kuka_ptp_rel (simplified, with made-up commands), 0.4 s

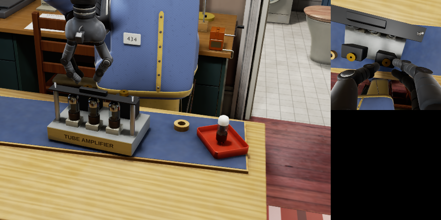R joints 148 37 -121 129 -66 40 -85, 541 -160 171, -1 1 -100, -12 -99 -1, 32, tips 0 -28 177, 15 26 178, -15 26 178. Torso joints 452. Camera 1725 33 725, -87 3 -49, 1 100 5

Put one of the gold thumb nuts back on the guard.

PTP_REL {A1 -1.81, A2 -0.16, A3 -0.73, A4 1.28, A5 1.52, A6 -2.79, A7 1.44}
GRIP(20.8)
SET_thumb({thumb_x 0.0, thumb_y 5.8, thumb_z -0.6})
SET_index({index_x 0.0, index_y -4.4, index_z 0.0})
SET_middle({middle_x 0.0, middle_y -4.1, middle_z -0.3})
